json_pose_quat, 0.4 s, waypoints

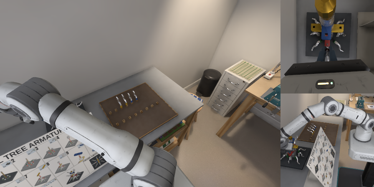R 643 295 133, 4 -41 -91, -100 -10 1, 13. Base. Camera -10 104 781, 57 -39 -72, -57 -82 0
{"arm": {"position": [0.643, 0.295, 0.133], "rotation": [0.142, 0.725, -0.656, 0.153], "gripper": 0.013}, "base": [0.000, 0.000, 0.000]}

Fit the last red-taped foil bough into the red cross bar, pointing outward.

{"arm": {"position": [0.644, 0.290, 0.131], "rotation": [0.142, 0.727, -0.654, 0.151], "gripper": 0.012}}
